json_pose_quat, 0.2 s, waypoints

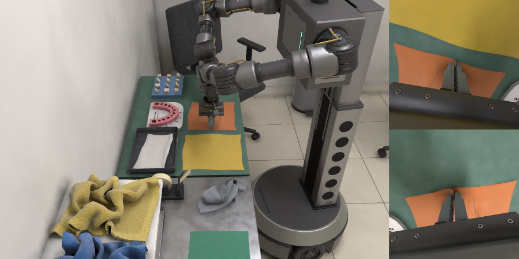R 420 -237 14, 1 -1 -100, -99 15 -1, 6. L 452 -47 14, 0 0 -100, 99 -15 0, 3. Base. Camera 673 1298 1096, -8 -77 -63, -99 14 -5
{"right": {"position": [0.420, -0.237, 0.014], "rotation": [0.001, -0.651, 0.759, -0.004], "gripper": 0.006}, "left": {"position": [0.452, -0.047, 0.014], "rotation": [0.000, -0.758, -0.652, -0.002], "gripper": 0.003}, "base": [0.000, 0.000, 0.000]}

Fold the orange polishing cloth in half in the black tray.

{"right": {"position": [0.419, -0.237, 0.010], "rotation": [-0.001, -0.651, 0.759, 0.001], "gripper": 0.000}, "left": {"position": [0.453, -0.048, 0.009], "gripper": 0.006}}
